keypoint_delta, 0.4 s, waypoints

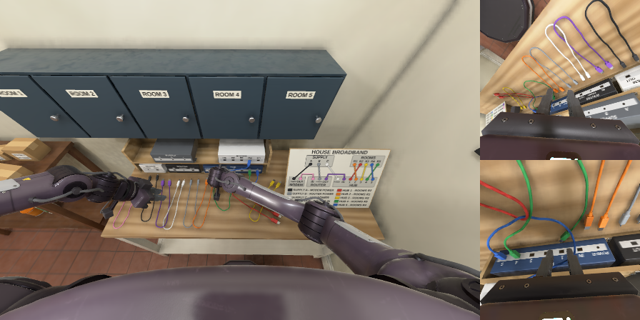R -75 687 438, 5 82 57, -100 0 8, 26. L -315 584 280, 33 89 32, -70 0 72, 28. Base. Head 0 52. Camera 769, 0 79 61, 100 0 0

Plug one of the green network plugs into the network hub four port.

R495501502506499497497499500 L500500500 B500500500
